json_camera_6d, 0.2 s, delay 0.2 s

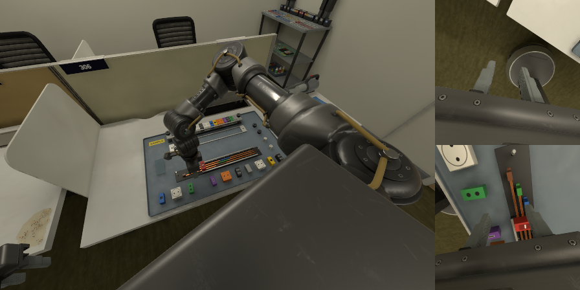R -110 115 676, 0 60 80, -35 -75 57, 60. L -465 314 363, 0 60 80, 81 -47 36, 42. Base. Head -36 53. Camera 686, 0 -60 -80
{"right": {"position": [-0.110, 0.115, 0.676], "rotation": [-0.938, 0.279, -0.208, -0.348, -0.747, 0.566], "gripper": 0.060}, "left": {"position": [-0.465, 0.314, 0.363], "rotation": [-0.591, -0.643, 0.487, 0.807, -0.472, 0.356], "gripper": 0.042}, "base": [0.000, 0.000, 0.000], "head": [-0.631, 0.922]}

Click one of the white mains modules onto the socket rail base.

{"right": {"position": [-0.170, 0.173, 0.635], "rotation": [-0.935, 0.282, -0.214, -0.354, -0.746, 0.565], "gripper": 0.060}, "left": {"position": [-0.465, 0.314, 0.363], "rotation": [-0.591, -0.643, 0.487, 0.807, -0.472, 0.356], "gripper": 0.042}, "base": [0.000, 0.000, 0.000], "head": [-0.630, 0.922]}
